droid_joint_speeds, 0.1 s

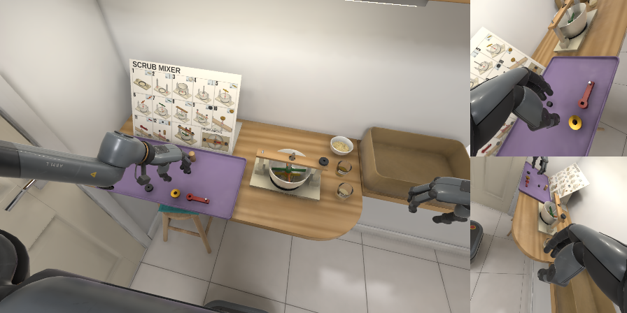R joints -64 128 10 97 12 38 56, 445 -400 184, 0 -1 -100, 47 88 -1, 35, tips 17 21 123, 26 72 125, 6 73 124, -13 41 67. L joints 62 88 -111 113 7 -6 71, 478 277 102, 0 1 -100, -80 60 1, 39, tips 17 -19 123, 26 -75 124, 6 -75 125, -13 -40 66. Torso joints 808. Base. Head 11 53. Camera 123 15 715, 59 12 -80, 20 -98 0

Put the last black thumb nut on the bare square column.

[0.01, 0.00, 0.00, 0.00, -0.01, 0.00, 0.00, 0.63, 0.000, 0.000, 0.000, 0.000, 0.000, 0.000, 0.000, 0.000, 0.000, 0.000, 0.000, 0.000, -0.76, 0.22, 0.58, -0.37, -0.13, 0.54, -0.23, 0.59, 0.000, 0.000, 0.000, 0.000, 0.000, 0.000, 0.000, 0.000, 0.000, 0.000, 0.000, 0.000, 0.000, 0.000, 0.000, 0.00, 0.00, 0.00]
